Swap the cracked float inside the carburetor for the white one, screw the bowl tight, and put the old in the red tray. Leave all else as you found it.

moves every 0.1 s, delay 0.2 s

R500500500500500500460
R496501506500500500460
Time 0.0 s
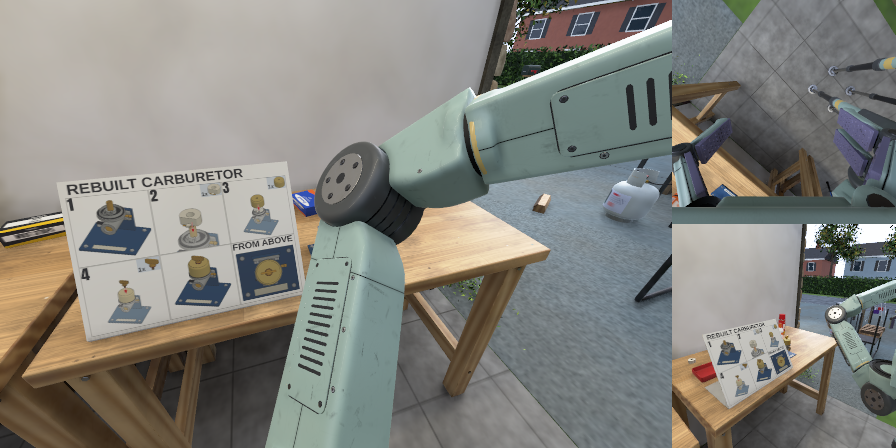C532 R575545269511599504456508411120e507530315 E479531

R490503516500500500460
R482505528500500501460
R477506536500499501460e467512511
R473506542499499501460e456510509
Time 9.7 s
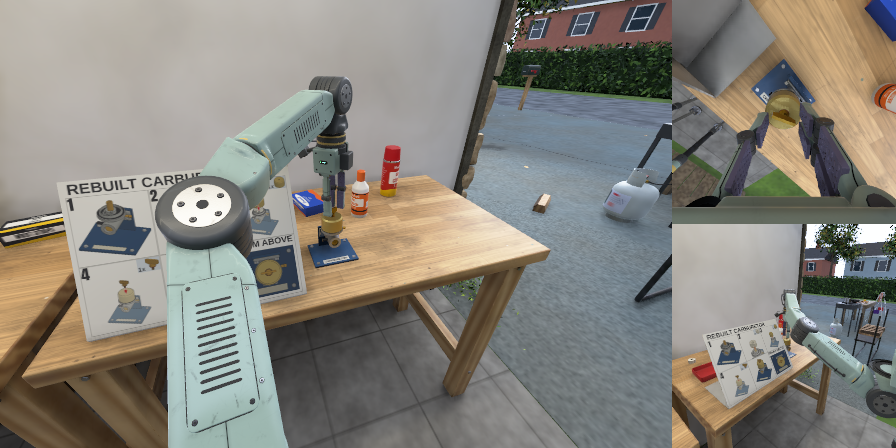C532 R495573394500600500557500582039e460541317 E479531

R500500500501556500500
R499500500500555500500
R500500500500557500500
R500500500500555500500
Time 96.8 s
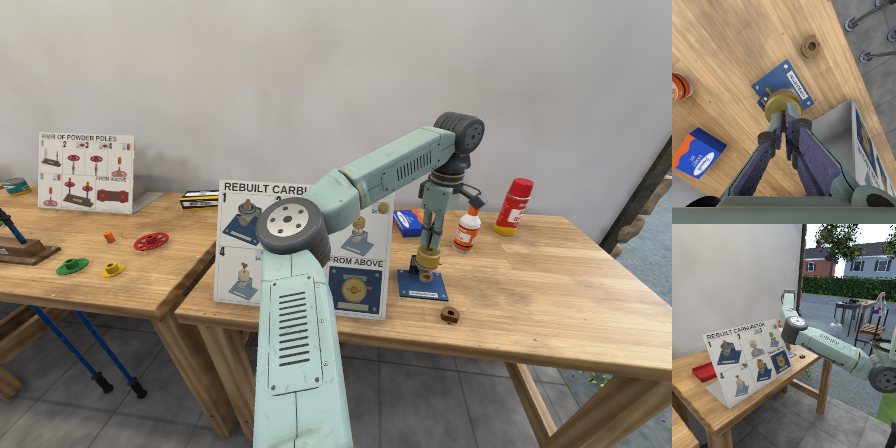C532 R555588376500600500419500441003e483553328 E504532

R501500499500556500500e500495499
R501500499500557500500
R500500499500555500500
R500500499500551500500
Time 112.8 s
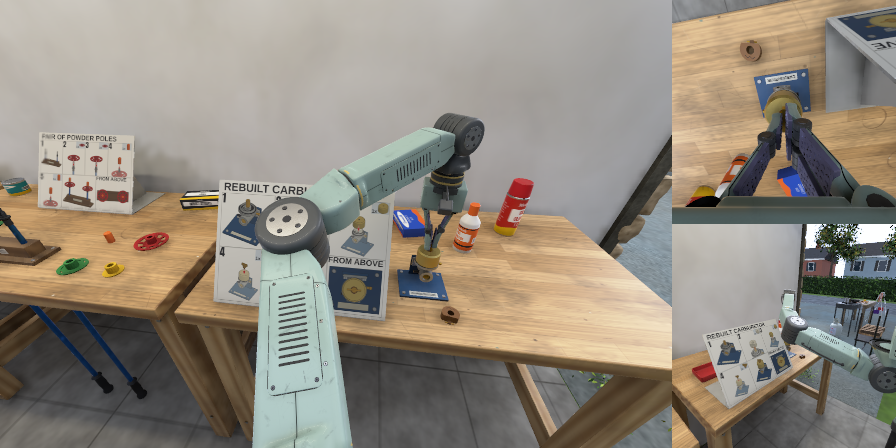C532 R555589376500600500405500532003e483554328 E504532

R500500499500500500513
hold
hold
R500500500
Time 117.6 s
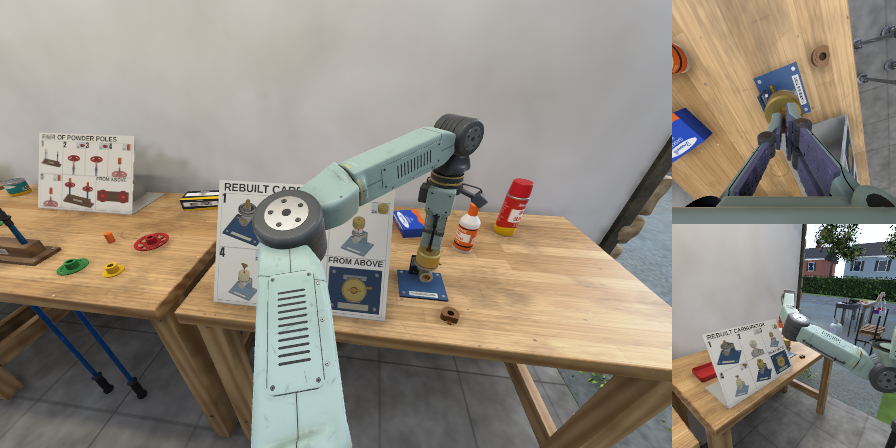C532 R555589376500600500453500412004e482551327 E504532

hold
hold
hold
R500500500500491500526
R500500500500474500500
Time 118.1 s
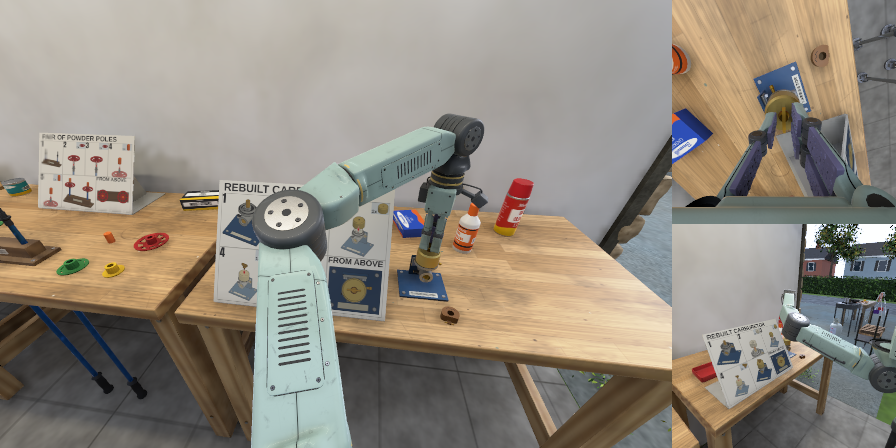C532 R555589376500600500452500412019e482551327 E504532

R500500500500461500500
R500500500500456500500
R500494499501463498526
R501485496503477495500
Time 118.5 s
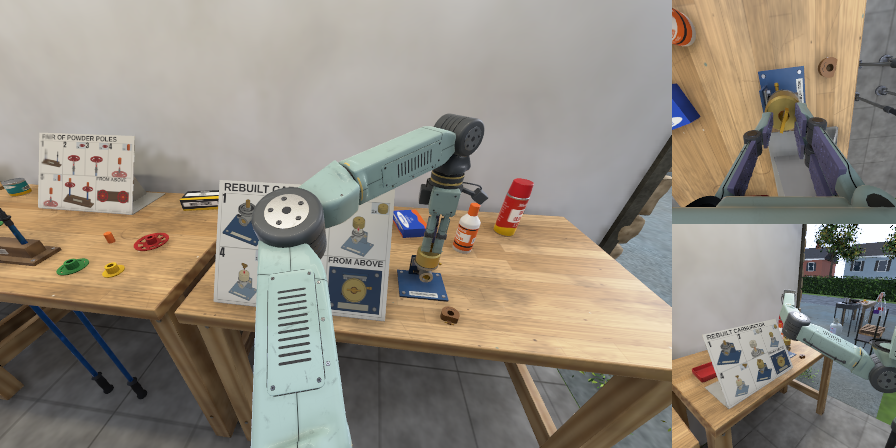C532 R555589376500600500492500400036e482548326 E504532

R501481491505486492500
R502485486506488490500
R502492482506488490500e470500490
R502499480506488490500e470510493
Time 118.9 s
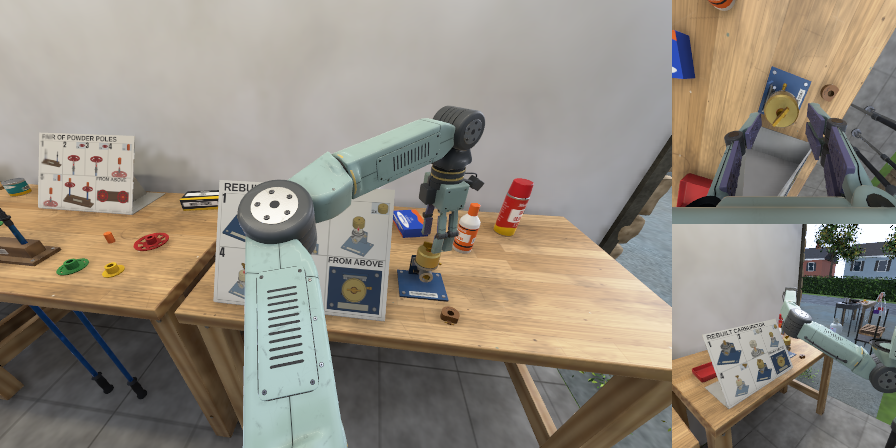C532 R555583373508599506526504403058e474545323 E504532

R502504478507487490500e470514494
R503507475506487490500
R503510472506487489500
R503515470506487489500
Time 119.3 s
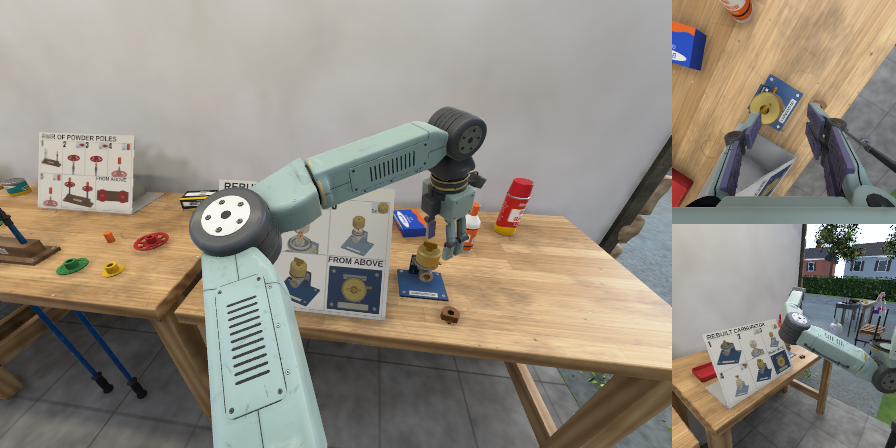C532 R556583364520596519544509411058e462548319 E504532

R502516472506488490500
R503518474506487490500
R503519478506487490500
R503521481506487490500
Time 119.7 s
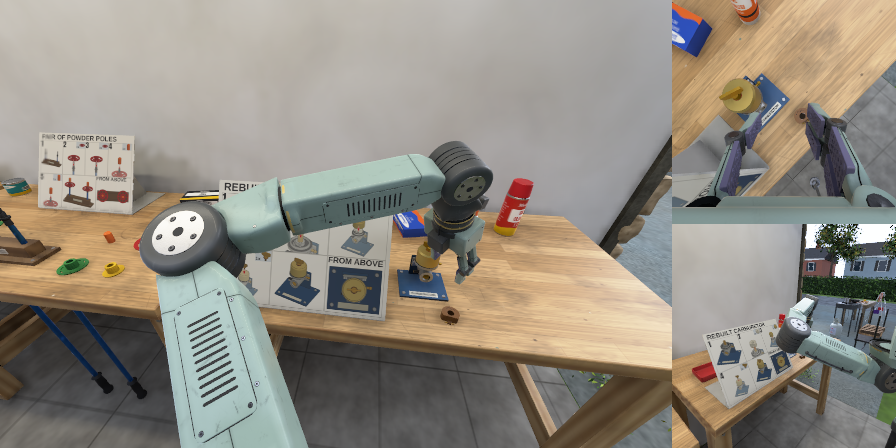C532 R558590352530589534562509422058e451549313 E504532

R503524486506487490500
R504527490506488490500
R504528493506489490500
R503526498505490492500
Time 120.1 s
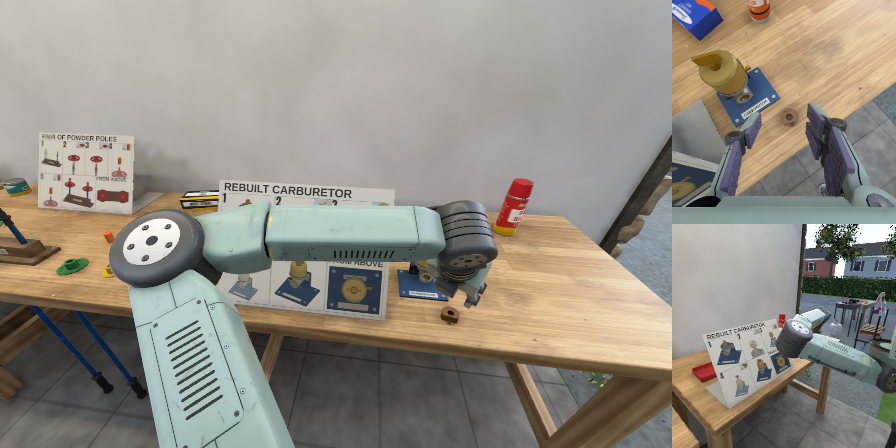C532 R559599345534580549577505437058e448551312 E504532

R502519500503492494500
R501509500
hold
R500500500
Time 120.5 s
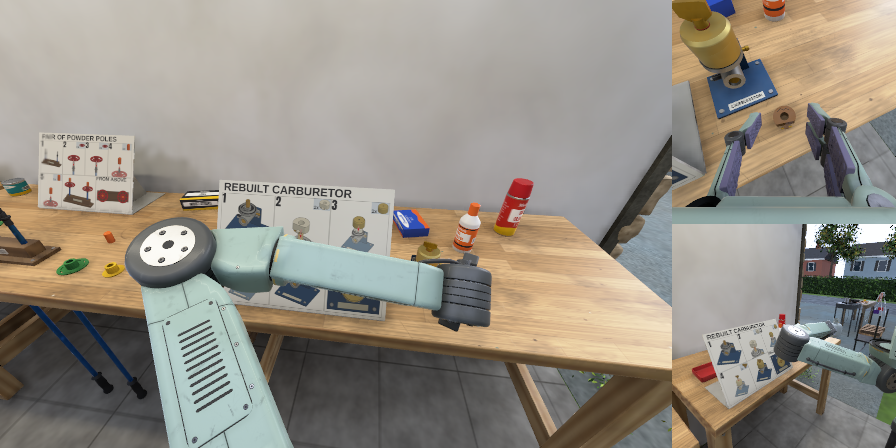C532 R560609344536573558585500448058e449555314 E504532

hold
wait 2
R503508504500500500496
R505516508
R505517509
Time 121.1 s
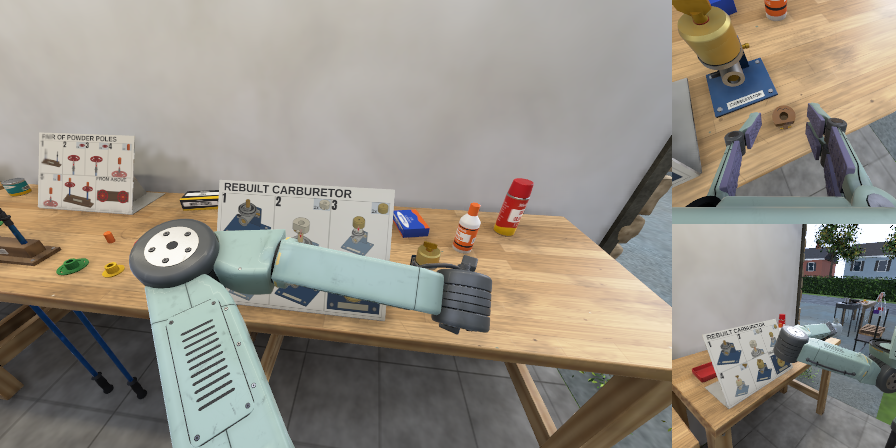C532 R560609344536573558585500448058e449556315 E504532

R504513507
R504512505
R503511504
R501506503
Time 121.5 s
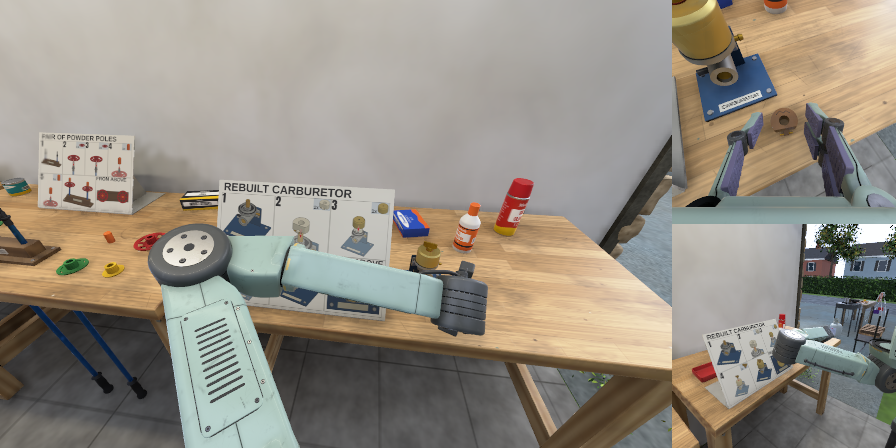C532 R563616347536573558585500448054e452560318 E504532

hold
R500500500
R500500500500500500460
R500500500500500500460
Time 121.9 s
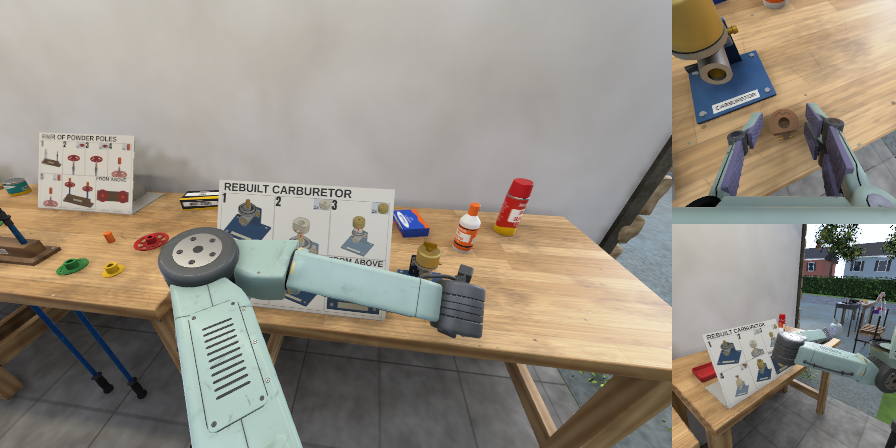C532 R563618348536573558585500448054e452561318 E504532

R500500500500500500460
R500500500500500500460
R500500500500500500460
hold
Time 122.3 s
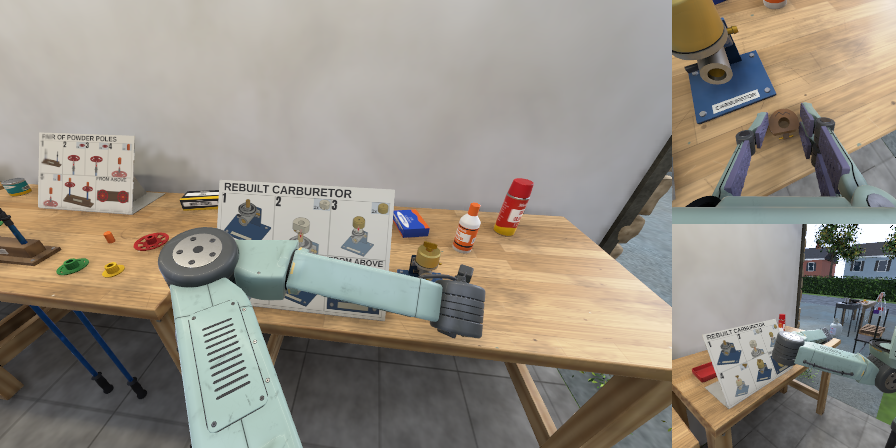C532 R563618348536573558585500448038e452561318 E504532

hold
hold
hold
hold
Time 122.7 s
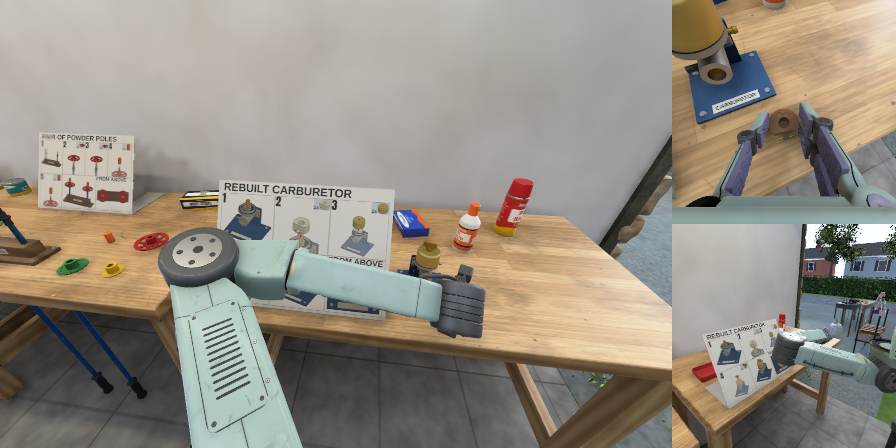C532 R563618348536573558585500448038e452561318 E504532

R500489500
R500477500500501500500
R500463500501506500500
R501454500501511499500
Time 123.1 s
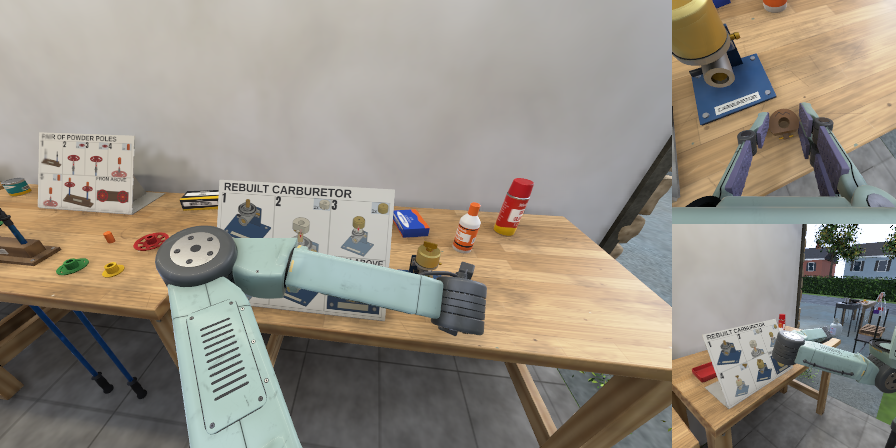C532 R563614348536573558585500447037e451558317 E504532

R501448500501514498500
R499447501501515498500
R493447506501515499500
R487449511500514499500
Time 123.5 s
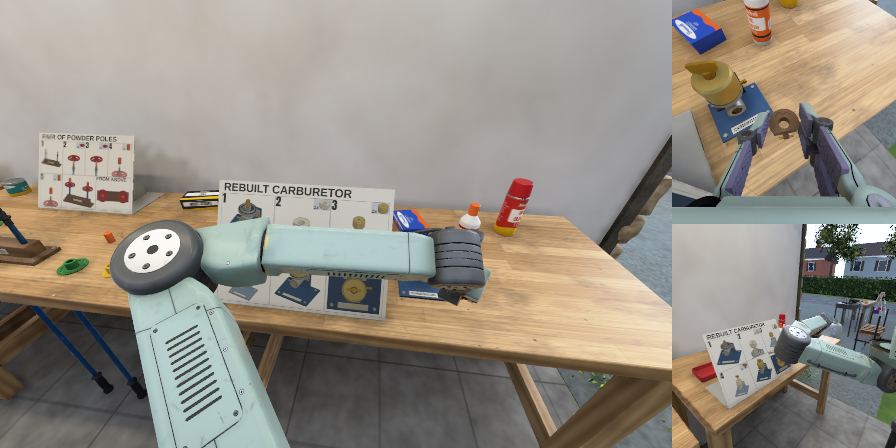C532 R563592348547572551574500432037e444553310 E504532

R483454514500513498500
R480457516501513498500
R478462517501515499500
R476463519501517499500
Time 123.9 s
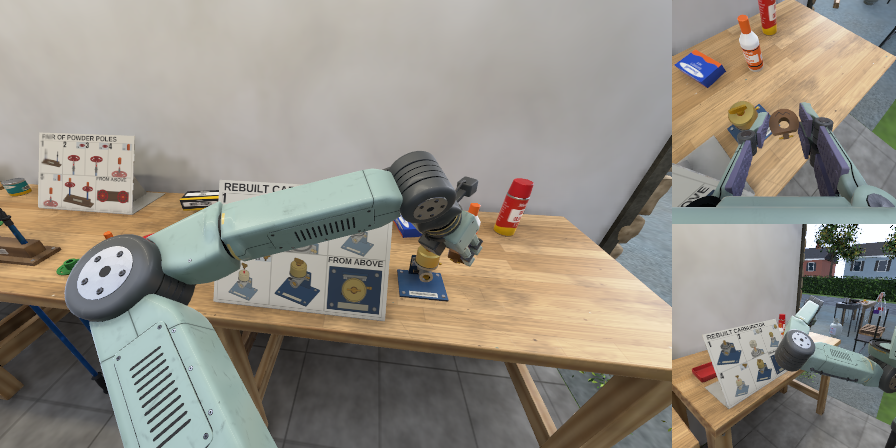C532 R556571353558570541558499419037e438556305 E504532

R474463520501518498500
R472462522501519498500
R471463523501518499500
R471465523501516499500
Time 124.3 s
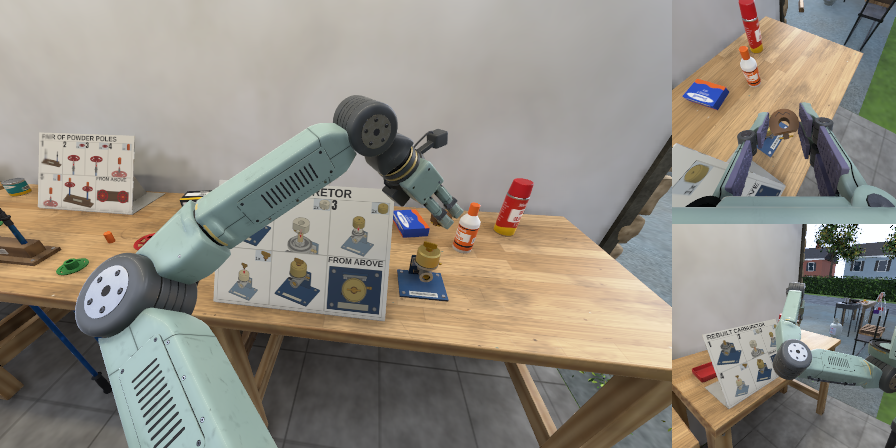C532 R545555362569568525535499406037e438562308 E504532

R475470520501513499500
R481477515501510500500
R490488508501505500500
R497496503
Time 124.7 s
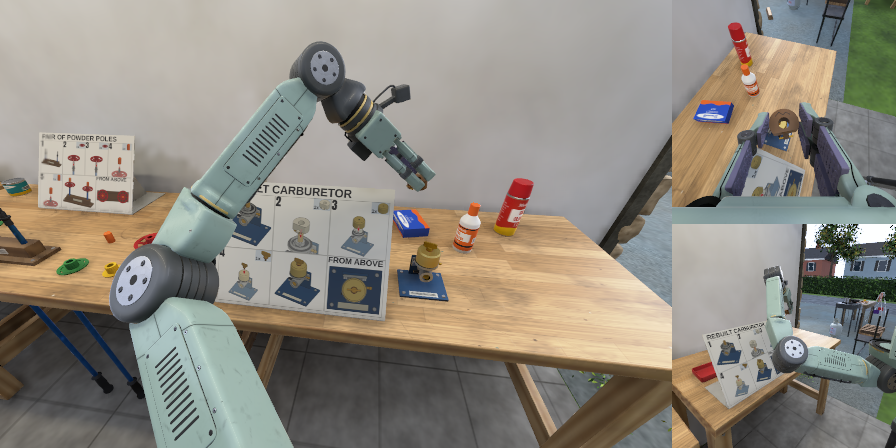C532 R534541370574567510514500401037e444560312 E504532

R500500501500500501500
hold
hold
hold
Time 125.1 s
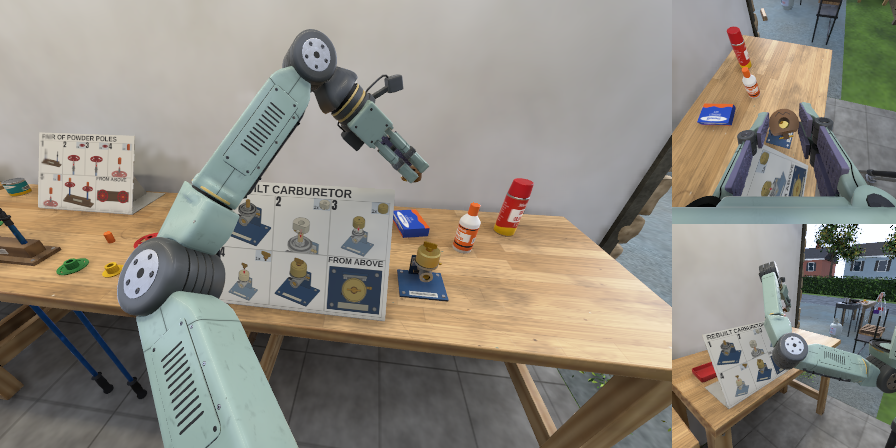C532 R533540371574567509513500401037e445559313 E504532

R500501500
hold
R500501501
hold
hold
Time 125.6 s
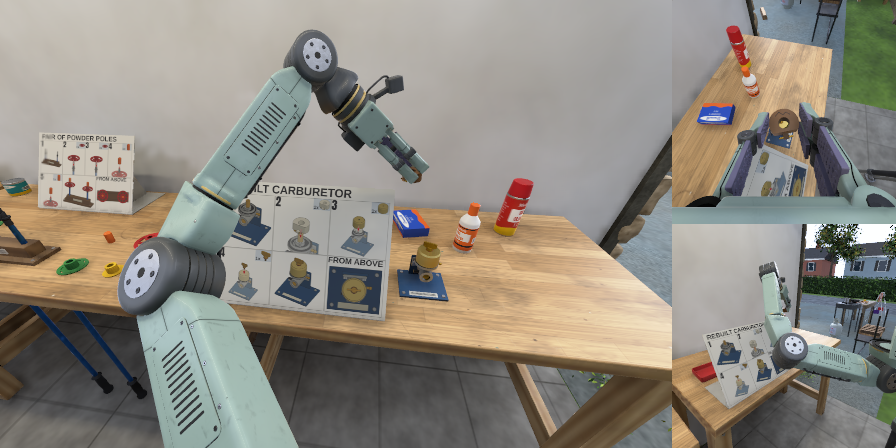C532 R533541371573567510513500401037e445559313 E504532

hold
B501502500
B503505500
B505511500
B507517500
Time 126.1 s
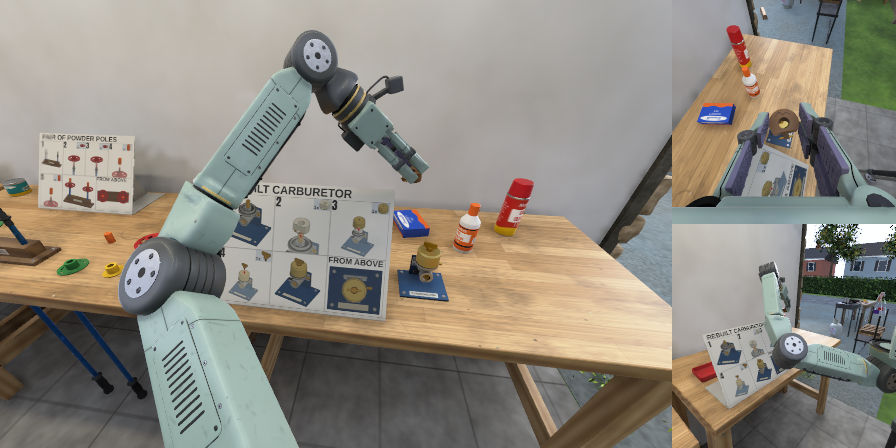C532 R533541371573567510513500401037e445560313 E504532

B510523500
B513527500
B515531500
B516534500
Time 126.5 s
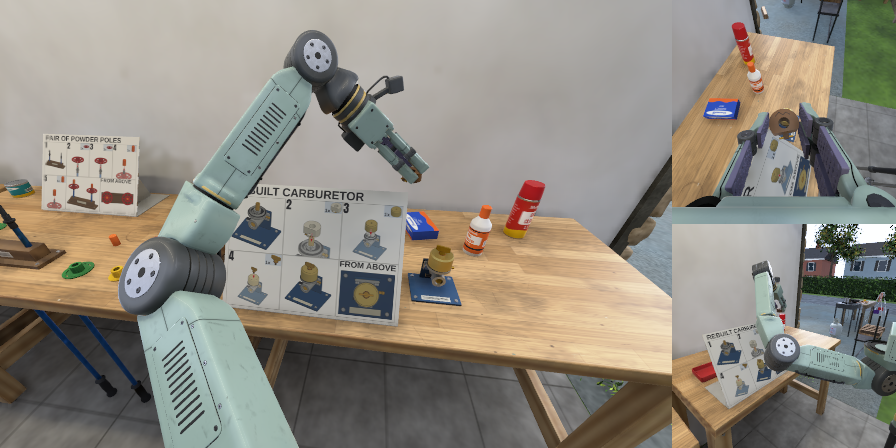C532 R533541371573567510513500401037e445559313 E504532

B517538500
R499500500 B518541500
B519542500
B520542500
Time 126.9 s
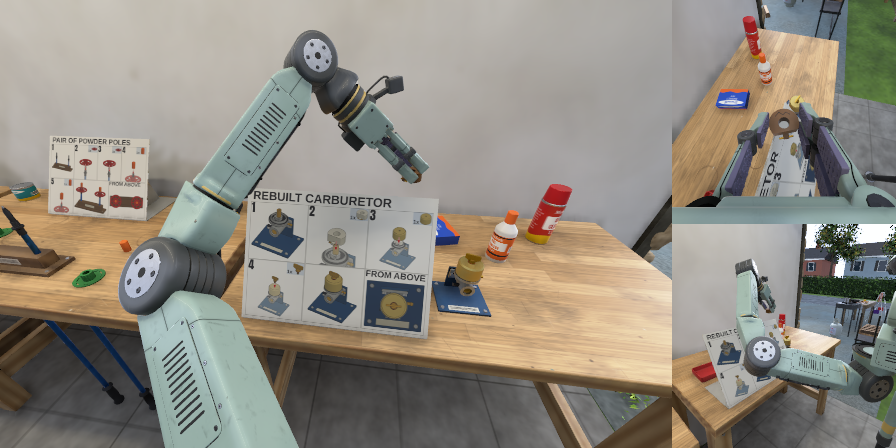C532 R533541371573567510513500401037e445559313 E504532

B520542500
B519541500
B518539500
B517536500
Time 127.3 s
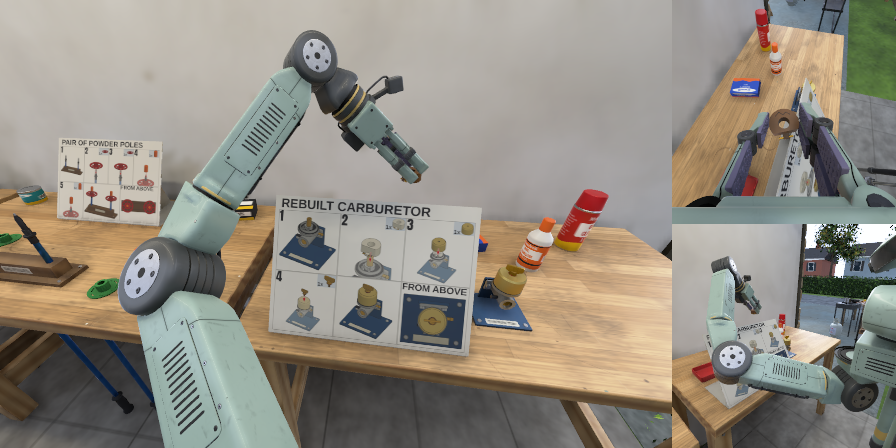C532 R533541371573567509513500401037e445559313 E504532

B515532500
B513528500
B511524500
B509519500
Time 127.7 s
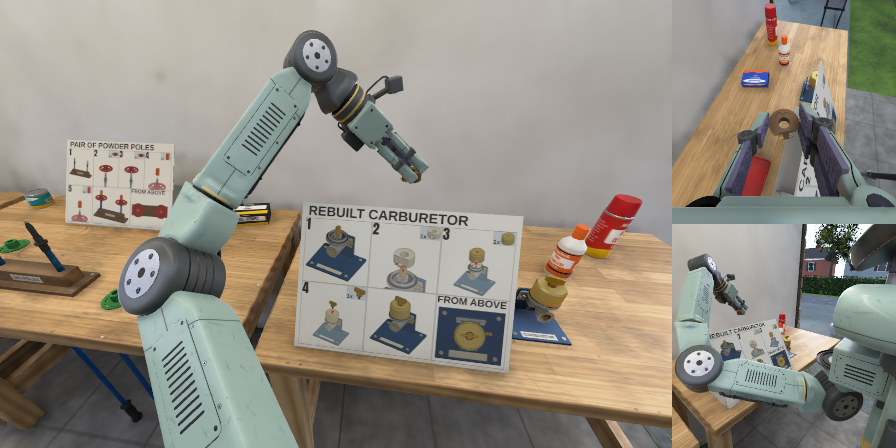C532 R533541371573567509513500401037e445560313 E504532

B506514500
B503508500
hold
hold
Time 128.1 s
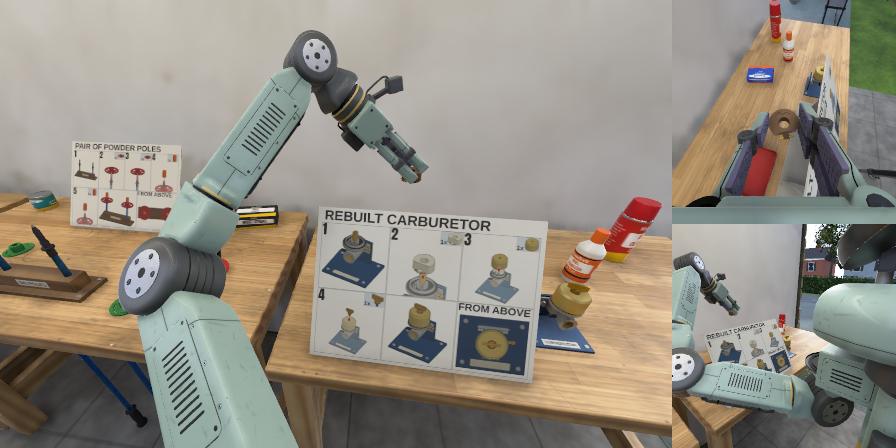C532 R533541371574567509513500401037e445560313 E504532

hold
hold
hold
hold
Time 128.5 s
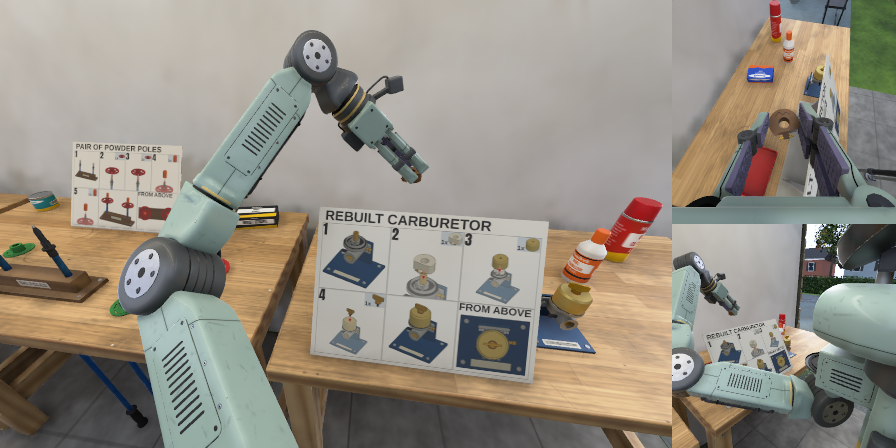C532 R533541371573567510513500401037e445559313 E504532

R496508509500503501500
R491518519500506501500
R487530528500508502500
R486539531500510503500
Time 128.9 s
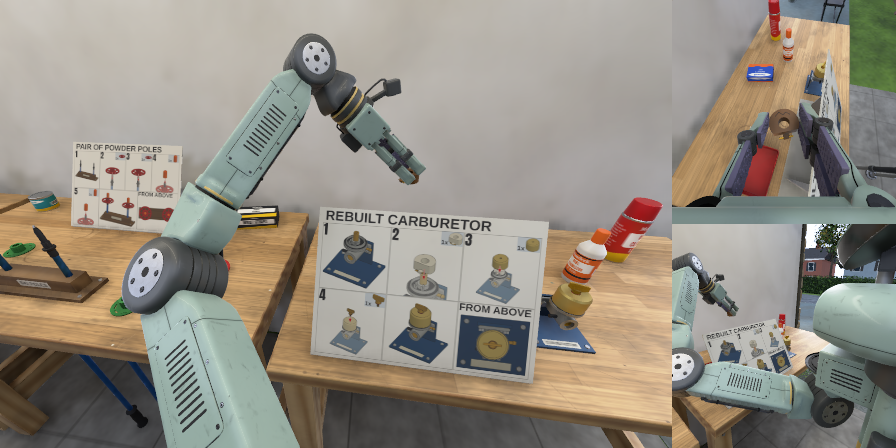C532 R531544375573568506508500400037e446561315 E504532

R485544530500510503500
R486547527500510503500
R486551523501509503500
R487553519501506502500
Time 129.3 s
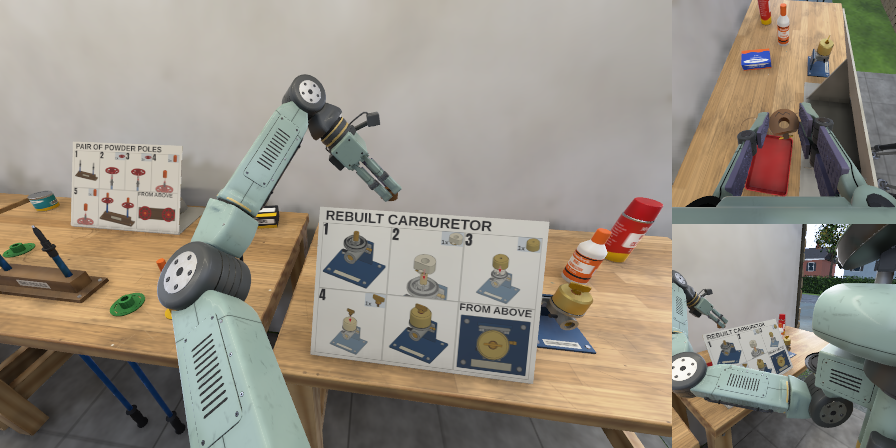C532 R525562387571570495493500400037e452568320 E504532

R488553515500504502500
R489554512500504502500
R491555509500504501500
R491552506500503501500
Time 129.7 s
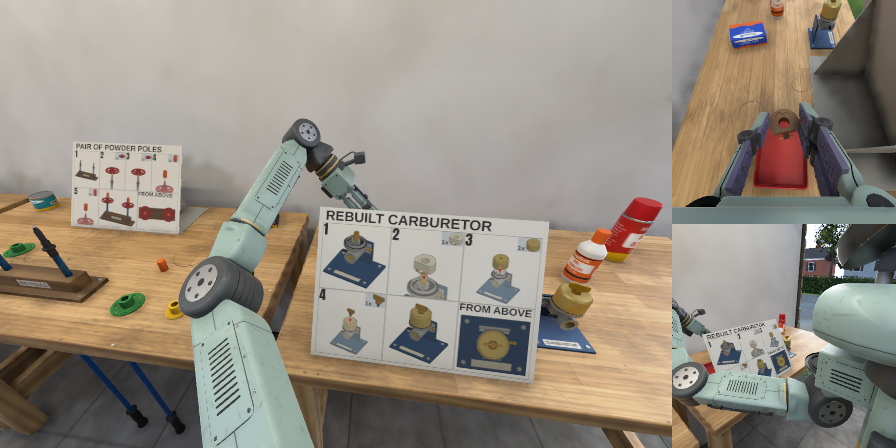C532 R520586394568572489484500401037e454579322 E504532

R493545504500503501500
R495534502501502501500
R497520500
hold
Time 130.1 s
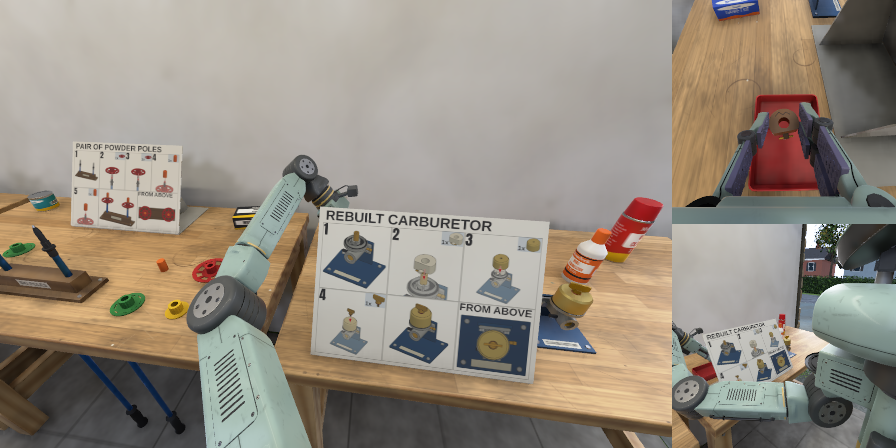C532 R517606396567573486480500402037e453588321 E504532

hold
hold
hold
hold
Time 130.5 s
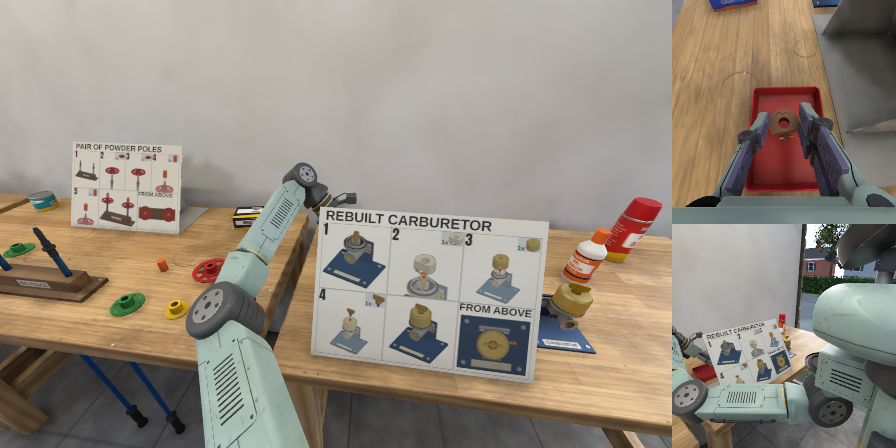C532 R516607396567573487480500402037e453589321 E504532

hold
hold
R501499500
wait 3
R501508500
R503516499
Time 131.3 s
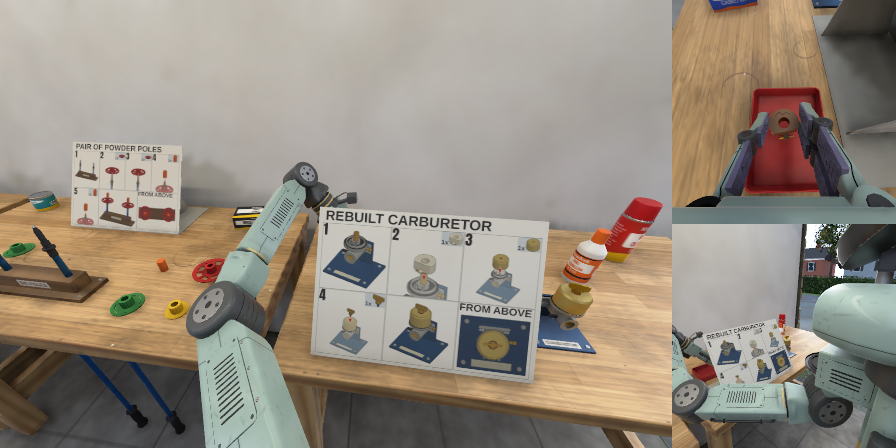C532 R516607396567573487480500402037e453589321 E504532

R503520500
R501517500
R500514500
R500510500
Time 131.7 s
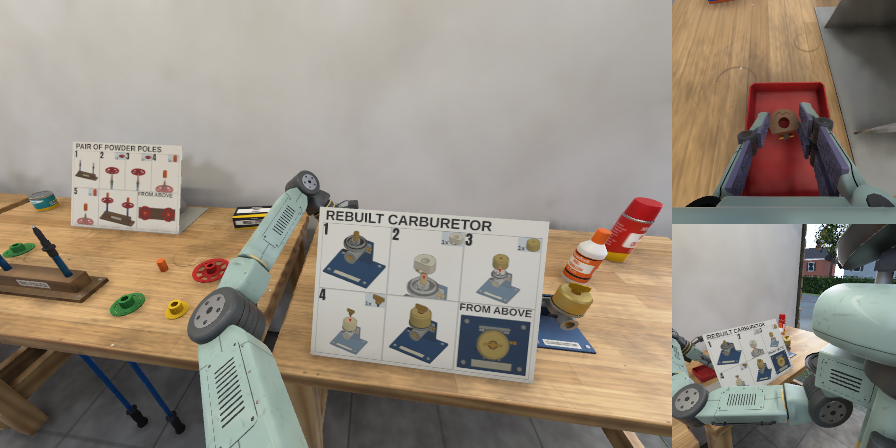C532 R517614396567573487480500402037e452593320 E504532

R500505500
hold
hold
R500500500500501500512
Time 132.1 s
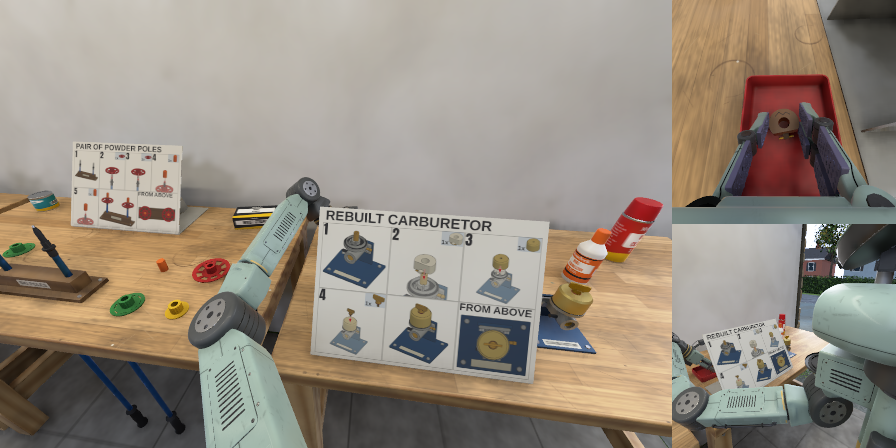C532 R517617396567573487480500402037e452595320 E504532

hold
R500500500
hold
R500498500
R499490500
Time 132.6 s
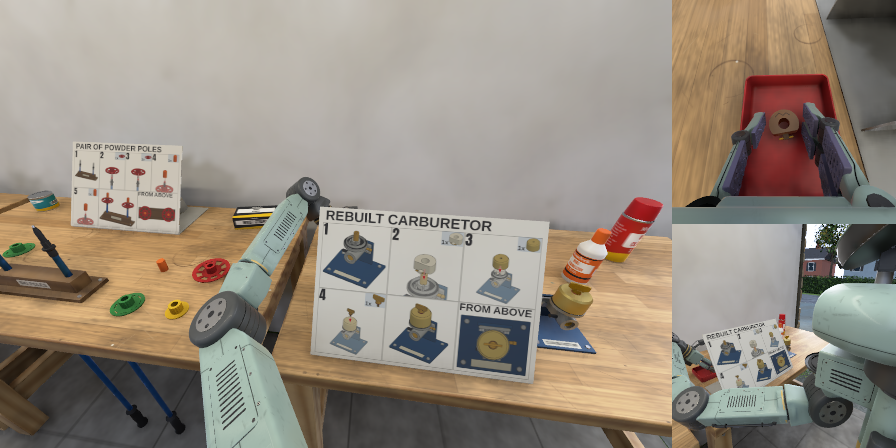C532 R517617396567573486479500402050e453595320 E504532

R498480500500500500540
R495471501
R491466502
R483463504
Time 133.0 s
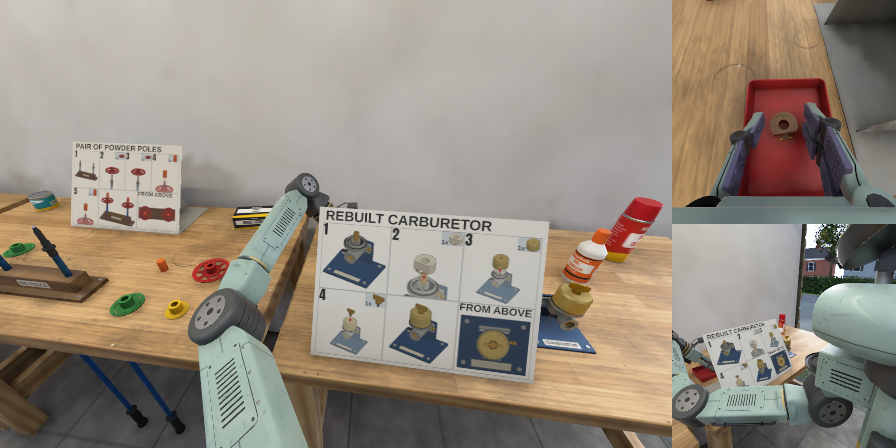C532 R517611396567573486479500402052e453590321 E504532

R477461505
R474460505
R475462505
R479468504
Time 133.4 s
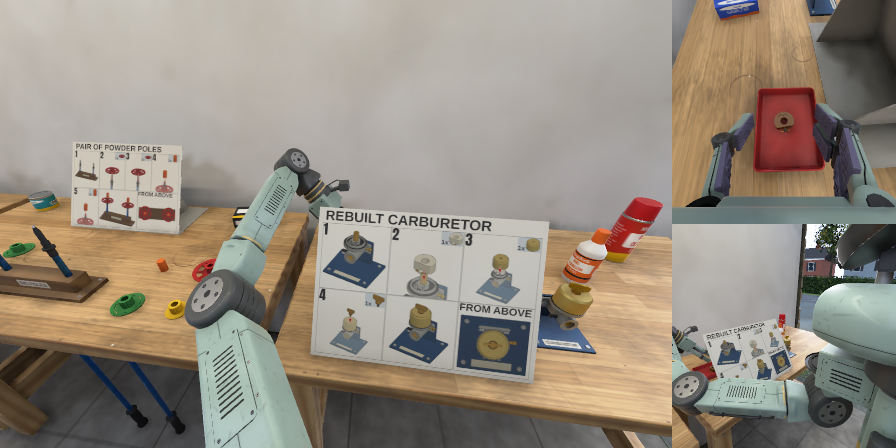C532 R509594398567573486479500402085e454578322 E504532

R485477503
R492488502
hold
hold
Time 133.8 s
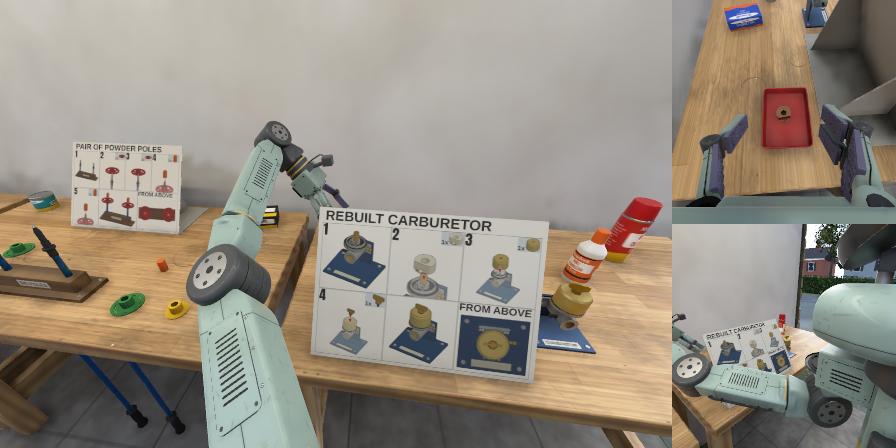C532 R500582400567573486479501402090e458569324 E504532

hold
hold
R499501500
hold
hold
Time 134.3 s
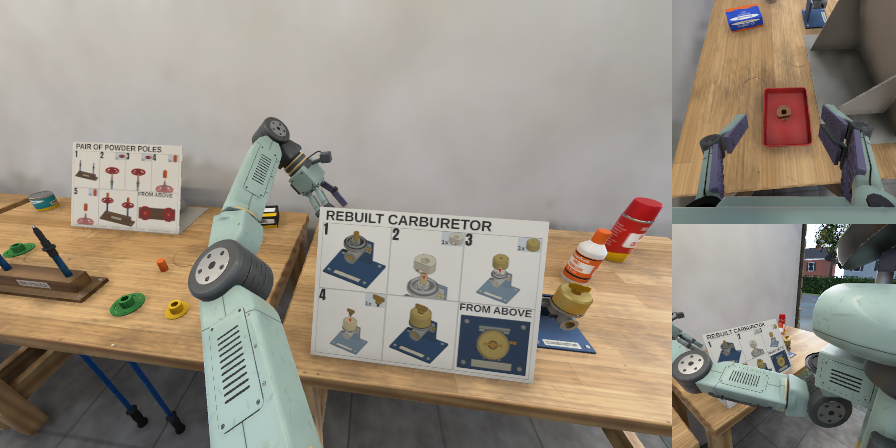C532 R500582400567573486479500402090e458569324 E504532

hold
hold
hold
hold
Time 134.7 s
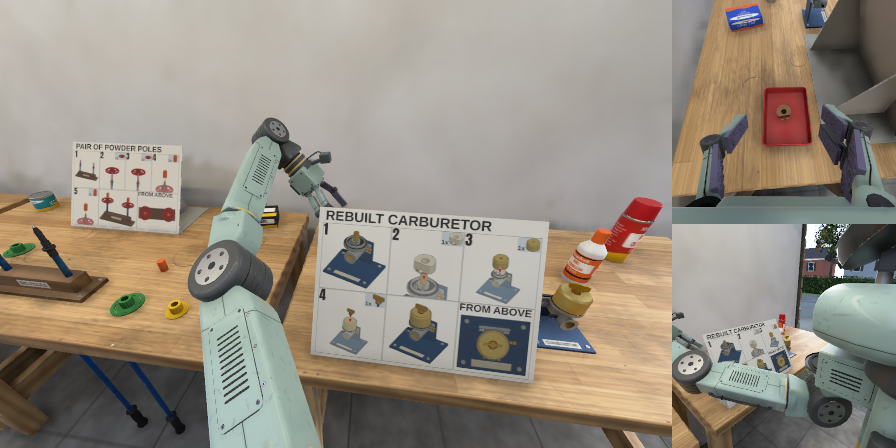C532 R500582400567573486479500402090e458569324 E504532

hold
hold
hold
hold
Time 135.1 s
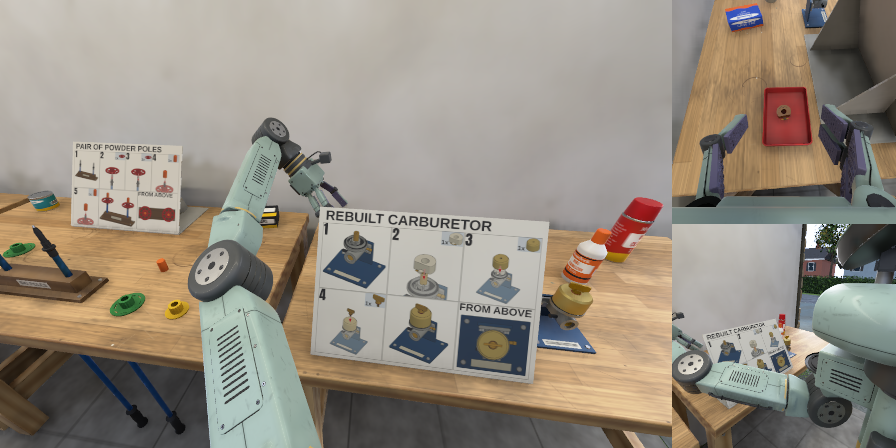C532 R500582400567573486479500402090e458569324 E504532

done
